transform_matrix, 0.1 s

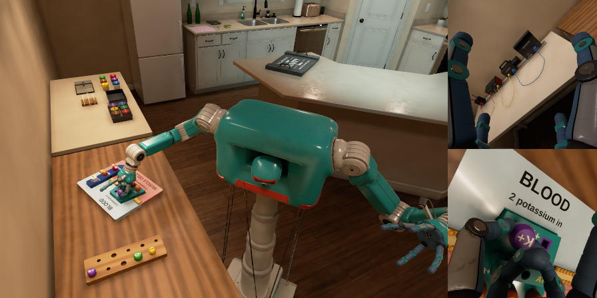R 238 -637 922, 40 -23 -89, -49 -87 1, 25, tips 0 -21 123, 94 0 110, 0 18 123, 17 0 79. L 289 462 1253, 75 -65 -14, -66 -75 -3, 126, tips 0 73 123, 73 0 123, 0 -73 123, -73 0 123. Base. Camera 962 237 1904, -74 -35 -57, -45 89 3
right matrix: 0.776 -0.490 0.398 0.238 -0.431 -0.872 -0.233 -0.637 0.461 0.010 -0.887 0.922; gripper: 0.025; thumb: 0.000 -0.021 0.123; index: 0.094 0.000 0.110; middle: 0.000 0.018 0.123; ring: 0.017 0.000 0.079
left matrix: 0.087 -0.657 0.749 0.289 -0.115 -0.754 -0.647 0.462 0.990 -0.030 -0.141 1.253; gripper: 0.126; thumb: 0.000 0.073 0.123; index: 0.073 0.000 0.123; middle: 0.000 -0.073 0.123; ring: -0.073 0.000 0.123
base: 0.000 0.000 0.000

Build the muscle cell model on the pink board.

right matrix: 0.775 -0.490 0.398 0.238 -0.431 -0.871 -0.234 -0.637 0.461 0.009 -0.887 0.920; gripper: 0.010; thumb: 0.000 -0.016 0.121; middle: 0.000 0.010 0.119; ring: 0.017 0.000 0.080
left matrix: 0.088 -0.657 0.749 0.289 -0.115 -0.754 -0.647 0.462 0.989 -0.030 -0.142 1.253
